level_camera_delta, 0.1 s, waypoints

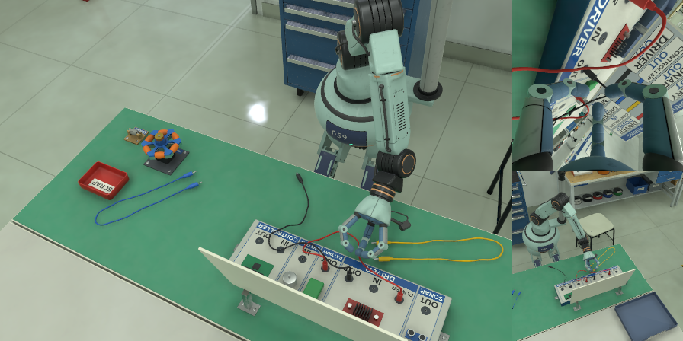R 144 1087 660, -45 50 -74, -20 -86 -47, 24, tips 0 -21 133, 17 10 133, -17 10 133. Base. Camera 1191, -7 75 66, 100 9 0

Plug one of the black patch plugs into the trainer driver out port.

R492509486501500500501t500500500i501500500m499500499 B500500500
